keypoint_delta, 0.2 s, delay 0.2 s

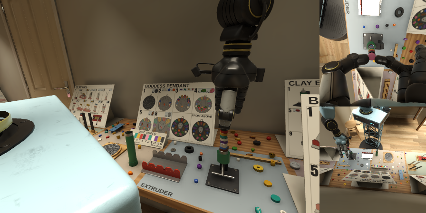R 170 168 393, -7 99 9, 45 -4 89, 12, tips 0 -21 158, 30 111 168, 0 14 160, -30 111 167. Camera 1141, -2 26 97, 100 8 0

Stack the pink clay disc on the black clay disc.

R500506500506499511495500490t500502499i500500500m500496498r500500500
